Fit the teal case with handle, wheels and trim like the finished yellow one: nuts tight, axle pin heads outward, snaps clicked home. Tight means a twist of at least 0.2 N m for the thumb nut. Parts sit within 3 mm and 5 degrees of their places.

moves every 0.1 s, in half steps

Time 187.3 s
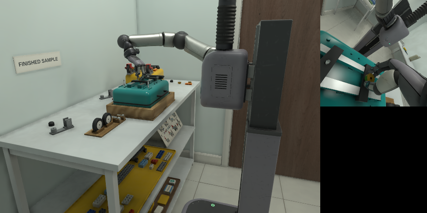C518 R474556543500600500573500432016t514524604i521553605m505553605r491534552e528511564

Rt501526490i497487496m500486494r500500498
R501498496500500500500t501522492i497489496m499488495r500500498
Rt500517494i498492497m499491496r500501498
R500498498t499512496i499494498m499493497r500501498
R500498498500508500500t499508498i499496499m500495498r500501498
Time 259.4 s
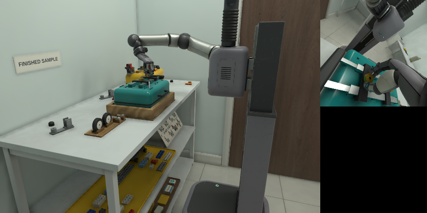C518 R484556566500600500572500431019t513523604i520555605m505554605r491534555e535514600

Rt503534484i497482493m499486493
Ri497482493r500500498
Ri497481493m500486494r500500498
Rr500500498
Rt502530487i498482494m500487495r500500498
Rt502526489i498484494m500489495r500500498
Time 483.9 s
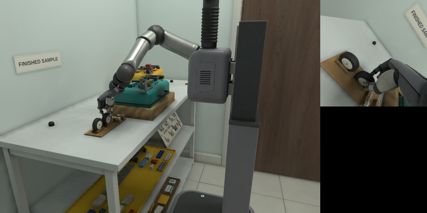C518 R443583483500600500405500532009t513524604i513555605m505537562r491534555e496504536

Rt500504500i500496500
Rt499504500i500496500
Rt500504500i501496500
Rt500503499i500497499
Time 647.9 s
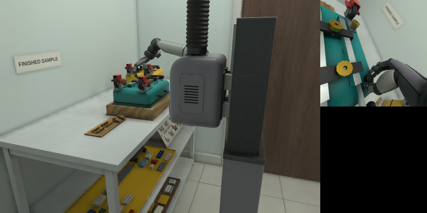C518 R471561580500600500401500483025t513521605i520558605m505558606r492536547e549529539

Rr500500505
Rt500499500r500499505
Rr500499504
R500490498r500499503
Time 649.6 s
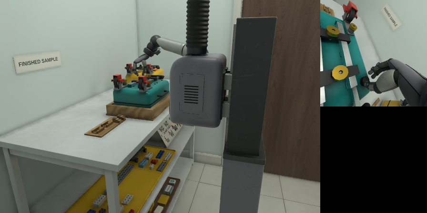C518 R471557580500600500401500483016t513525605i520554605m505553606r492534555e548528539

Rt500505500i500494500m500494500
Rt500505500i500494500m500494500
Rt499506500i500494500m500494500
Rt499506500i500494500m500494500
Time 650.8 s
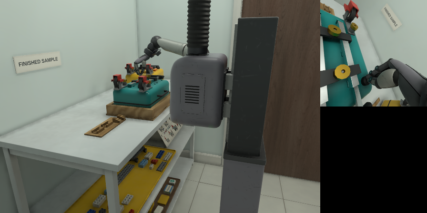C518 R471558580499600500401499483000t512537604i520541605m505541604r492534552e548528539

R498536502r500500498
Rr500500498
R496530499r500500498
R498522500r500501498
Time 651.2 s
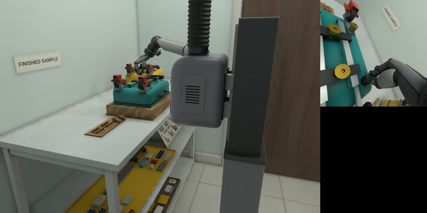C518 R471558580498600501401499483000t513537604i520540605m507540604r492534550e548528539

R498508500m498494497
R498494500r500501499
R496488499r500501499
R496486497
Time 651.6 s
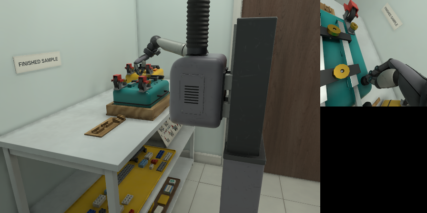C518 R471558580500600500401500483000t513538604i521540605m506540604r492535548e548528539

Rr500501499
Rt501514494
hold
Ri497493497
Rt501513495
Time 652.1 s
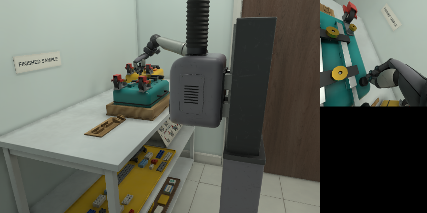C518 R471556580500600500401500483000t513538604i521541605m506540605r492536547e548527539

hold
Rt500505498i498497499m499498499r500501499
R500500498t500500499i499499499m499500500r500500501
Ri499499499m499500500r500498503
Rt501502499r500498504
Ri500498500
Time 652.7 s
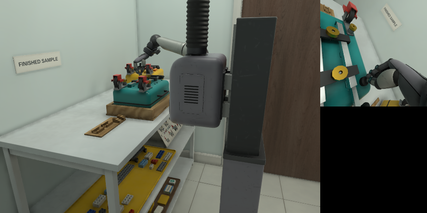C518 R471556580500600500401500483000t513536604i520543605m505541605r492535550e548528539

hold
R500492498
R500464498t500496501i500504501m500506501r500500501
R500434498t500485501i501514501m501517501r500499503
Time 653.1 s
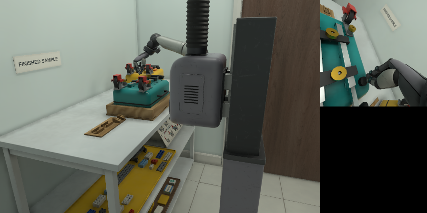C518 R471554580500600500401500483000t513534604i521544606m505545605r492535551e547527539

R498418498t500478500i501521500m500522500r500499504
R499420496t500481500i500519499m500518500r500499504
R501444496t499489500i498512499
R500468498
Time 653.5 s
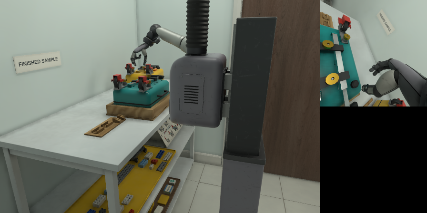C518 R471542580500600500401500483038t513514605i520565606m505565606r492533555e544522539

hold
hold
hold
hold
B500498500
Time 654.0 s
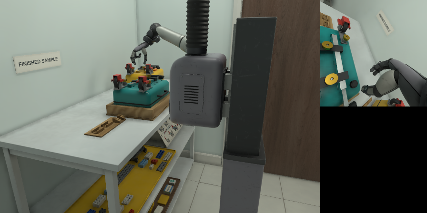C518 R471541580500600500401500483040t512513605i519566606m505566606r492533556e544521539

B499492500
B498484500
B497475500
B496467500
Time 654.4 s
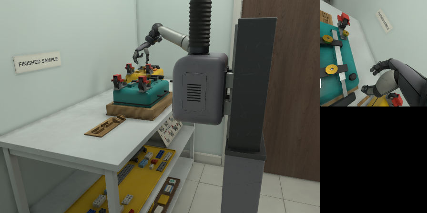C518 R474541587500600500401500483040t512513605i519566606m505566606r492533556e546521544

B494460499
B494453499
B493447500
B493442500
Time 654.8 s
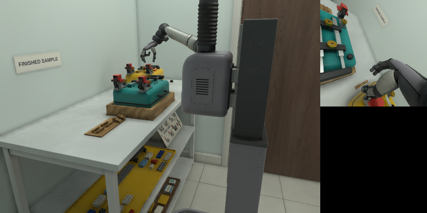C518 R482541604500600500401500483040t512513605i519566606m505566606r492534556e555521562

B492438499
B491435499
B491432499
B491430499
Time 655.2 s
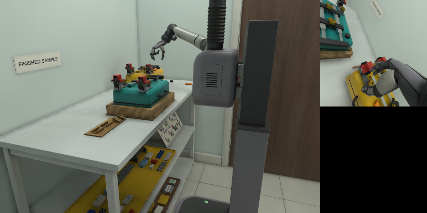C518 R495541630500600500401500484040t512513605i519566606m505566606r492534556e568521588

B491430500
B491431500
B491433499
B491436499
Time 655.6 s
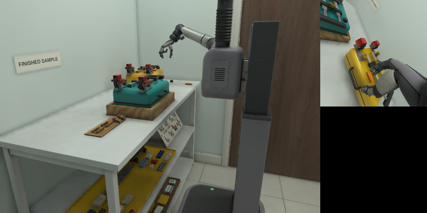C518 R511541661500600500401500484040t512513605i519566606m505566606r492534556e582521615

B492440500
B493445500
B494450499
B494456499
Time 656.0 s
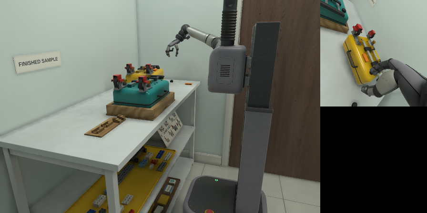C518 R521541680500600500401500484040t512513605i519566606m505566606r492534556e593521637

B495463500
B496471500
B498479500
B499487500
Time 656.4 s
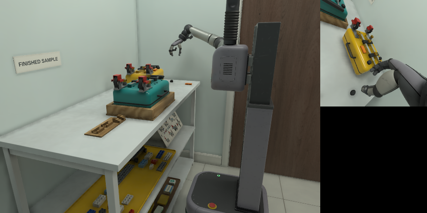C518 R527541693500600500401500484040t512513605i519566606m505566606r492534556e599521650

hold
hold
hold
hold
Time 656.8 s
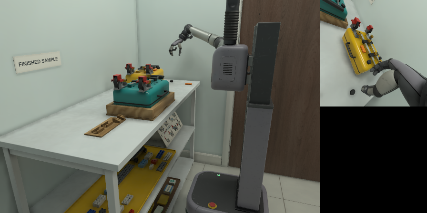C518 R527541692500600500401500484040t512513605i519566606m505566606r492534556e600521651

hold
R495518505500506500500
R490538512500514500500
R484566521500524500500
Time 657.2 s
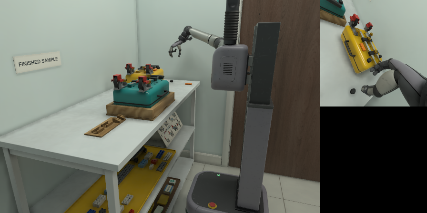C518 R526545694500600500401500488040t512513605i519566606m505566606r492534556e600522651

R480588533500532500500
R472612542500540500500
R467628547500546500500
R467630547502546500500
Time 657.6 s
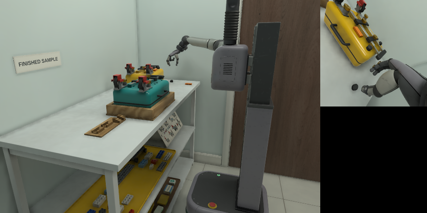C518 R521564701501600499401501511040t512513605i519566606m505566606r492534556e599525651

R472620544502542500500
R477596535502534500500
R483572525502528500500
R489542514
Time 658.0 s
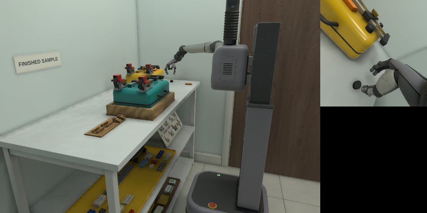C518 R518580707501600500405501530040t512513605i519566606m505566606r492534556e595527652

hold
hold
R500500498
hold
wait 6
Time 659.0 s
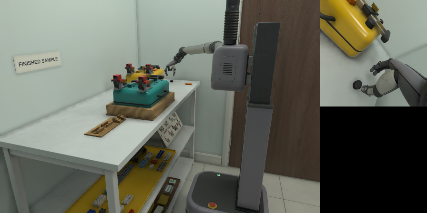C518 R517581708500600500405500532040t512513605i519566606m505566606r492534556e594527652

R507514497
R511530496
R513546496
R511548496t500506500i500495500m500495500
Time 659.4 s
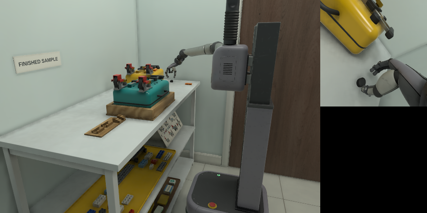C518 R519585708500600500405500532040t512513605i519566606m505566606r492534556e594528652

R507546497t500507500i500494500m500494500
R502540498t500506500i500494500m500494500
R500526498t500505500i500494500m500494500
R500512498t500505500i500493500m501494500
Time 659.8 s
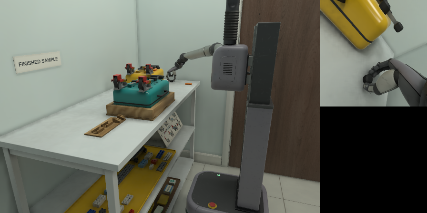C518 R519593707500600500405500532024t513521605i519557606m505558606r492534556e594530652

Rt500505500i500493500m501494500
Rt500505500i500493500m500494500
Rt500500499i500499499m500494499
Rt501505499i500496499m500498499
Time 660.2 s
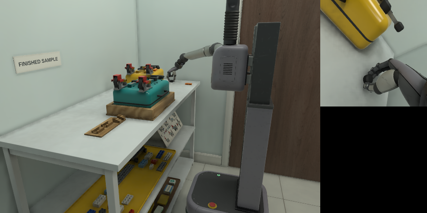C518 R519593707500600500405500532019t512521605i520554606m506552606r492534556e594530652

Rt501512497i499494498m500497498r500500498
Rt501515496i499493498m499496498
R501488496t501512497i499494498m499496498r500500497
R499468494
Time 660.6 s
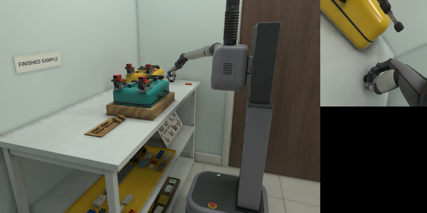C518 R519593707500600500405500532017t512523605i520553606m505553605r492534553e594530652

R498452487500496502500i499493498r500500498
R498446477500492500500r500500498
R494438454500482500500t502512497r500500498
R489424425500468500500r500500498
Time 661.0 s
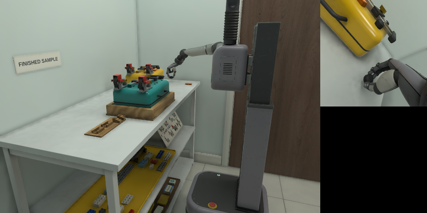C518 R519585704500600500404500528017t512523605i520553606m505553605r492534551e597529652

R485422394500456500500i499492498r500500498
R481430367500444500500t502513497m500495498r500501498
R480446350500436500500t502514496i499491497
R480456342500432500500r500501499
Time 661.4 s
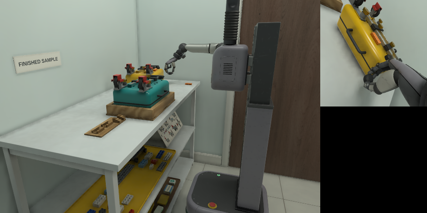C518 R516573682500600500400500495017t512523605i521553606m505552605r492534548e604530651

R479462338500430500500r500501499
R477464335498430500500
R477466335498430500500
R477466335498430500500e471478503
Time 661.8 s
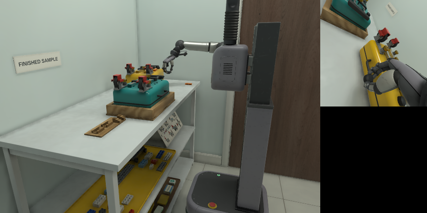C518 R512567655500600501410500457017t512523605i521553606m505553605r492535548e604529651

R477466335498430500500
R477466335498430500500
R477466335498430500500
R477466335498430500500
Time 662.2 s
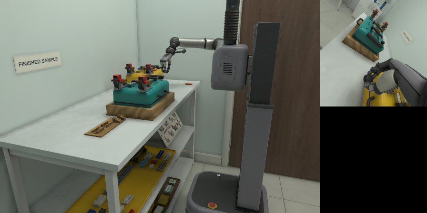C518 R508561628500600501434500425017t512523605i521553606m505553605r492535548e596523651

R477466335498430500500
R479466336498430500500
R479466336500432500500
R479468336500432500500e387456459
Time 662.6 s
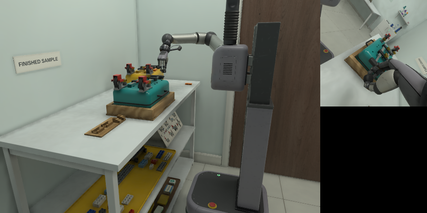C518 R504556601500600501469501405017t512523605i521553606m505553605r492535548e581513648

R478476340500434500500
R479488348498436500500
R481502367498444502500
R487512394498454502500
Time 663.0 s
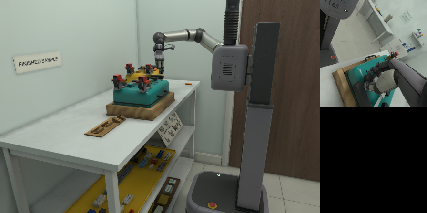C518 R501554577500600500504500400017t512523605i521553606m505553605r492535548e562507639

R492520421498468502500
R495524448500478500500
R496522467500486500500
hold
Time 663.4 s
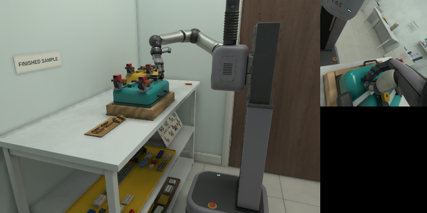C518 R500558568500600500517500401017t512523605i521553606m505553605r492535548e553508633

R499506492
hold
Ri497490497r500501499
hold
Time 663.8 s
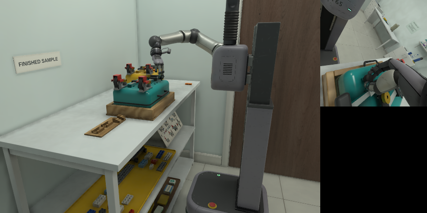C518 R500558568500600500518500402017t512523605i521553606m505553605r492536547e552508633

hold
hold
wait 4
R506502501
R511506506
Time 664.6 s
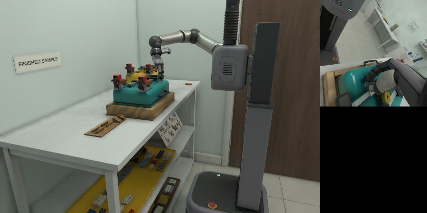C518 R500558568500600500518500402017t512523605i519553606m505552605r492536547e553508633

R511506506
R508504503
R504502499
hold
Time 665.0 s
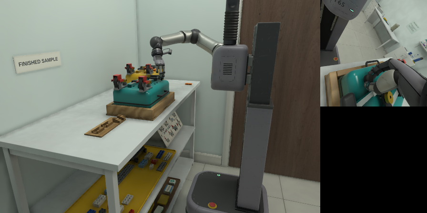C518 R501559569500600500518500402017t512523605i519553606m505552605r492536547e554508634

R500504498
R500506498
R500506498
hold
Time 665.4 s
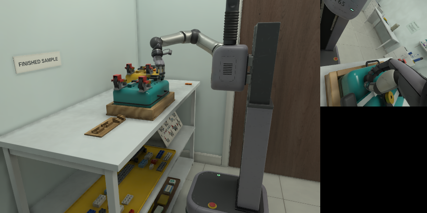C518 R501560569499600500518500402017t512523605i519553606m505552605r492536547e554509634

R500504498
hold
hold
hold
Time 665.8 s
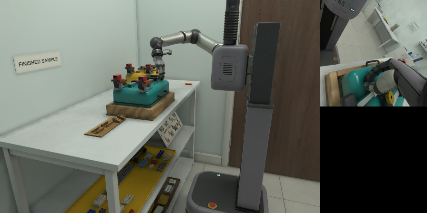C518 R501560569499600500518500402017t512523605i519553606m505552605r492536547e554509634

hold
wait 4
R500502498
R498500498
hold
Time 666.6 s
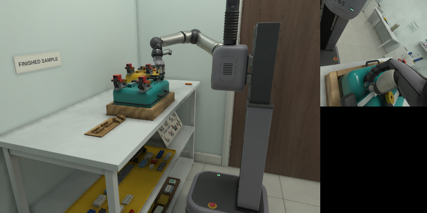C518 R501560569500600500518500402017t512523605i519553606m505552605r492536547e554509634

hold
R501502496
R503502496
R505502497
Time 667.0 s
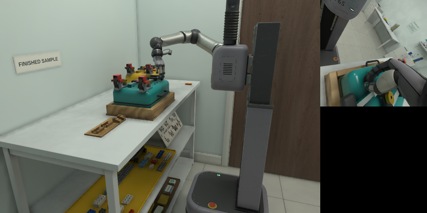C518 R501560569499600500518500402017t512523605i519553606m505552605r492536547e554509634

hold
R504502501
R502500502t501515496i499491497m501496499
R500498502
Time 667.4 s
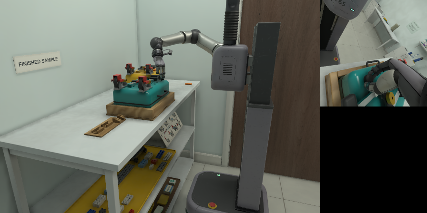C518 R502560569500600500518500402017t512523604i520553606m505553605r492536547e554509635

R498498502
R496498499
hold
hold
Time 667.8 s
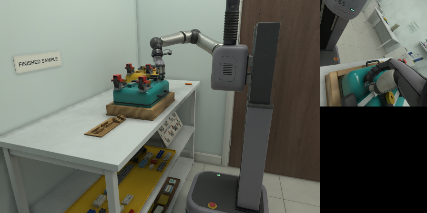C518 R501560569500600500518500402017t511524604i520554606m506553606r492536547e554509634

R500500498
hold
hold
R500500498
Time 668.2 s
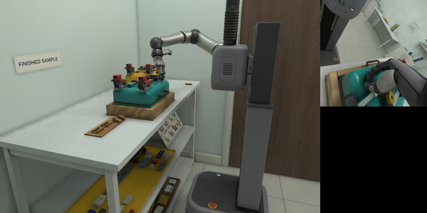C518 R501560569500600500518500402017t511524604i520553606m506553606r492536547e554509634

hold
hold
Rt503514496i498490497
R500500498
hold
